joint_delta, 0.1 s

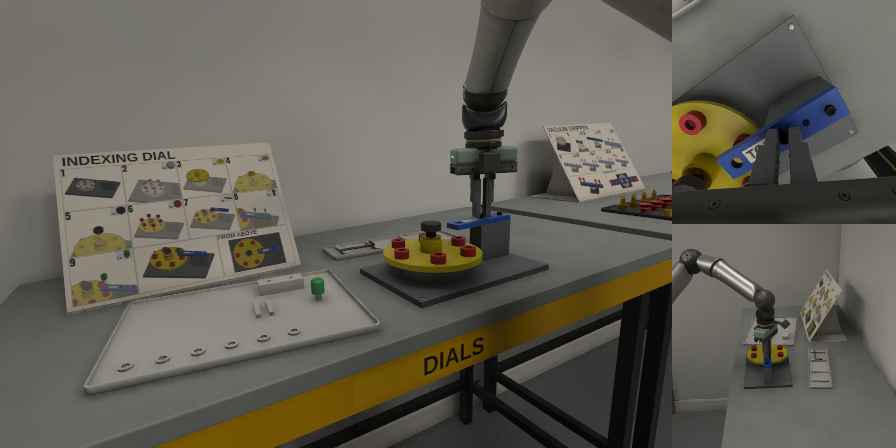R joints 45 47 -71 101 48 69 -12, 22 -510 110, 0 0 -100, -89 47 0, 9. Torso joints 499. Camera 587 10 260, -42 -88 -22, -89 44 -6

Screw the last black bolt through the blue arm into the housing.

R483545450501549535734491
